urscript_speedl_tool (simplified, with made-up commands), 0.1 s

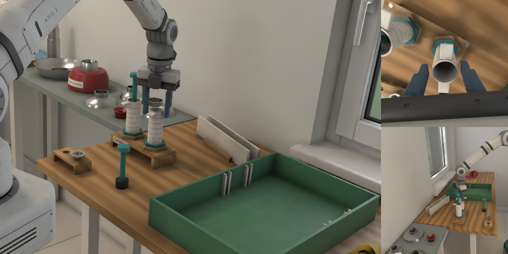R -51 488 1377, 0 100 0, 97 0 -24, 51. Camera 639, 3 36 93, 100 -9 0

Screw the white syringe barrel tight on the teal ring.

speedl(in_tool([-0.002, -0.003, -0.056, 0.00, 0.00, -0.43]), a=5)
rq_move(136)
